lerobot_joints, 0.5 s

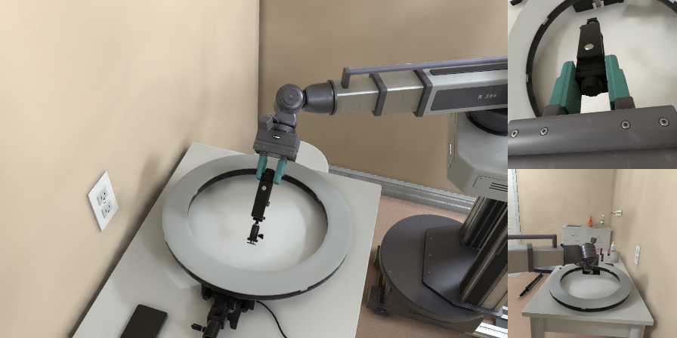R joints -26 83 83 54 -68 105, 559 401 914, 0 83 -55, 100 -1 0, 29. Torso joints 545. Camera 379 1099 1680, 21 -67 -72, -95 -30 1
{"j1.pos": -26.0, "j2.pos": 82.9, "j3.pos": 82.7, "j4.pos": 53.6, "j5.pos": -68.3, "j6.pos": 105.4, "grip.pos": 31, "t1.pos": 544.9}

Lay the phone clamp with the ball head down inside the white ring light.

{"j1.pos": -25.9, "j2.pos": 82.7, "j3.pos": 82.5, "j4.pos": 54.2, "j5.pos": -68.2, "j6.pos": 105.1, "grip.pos": 0, "t1.pos": 487.7}
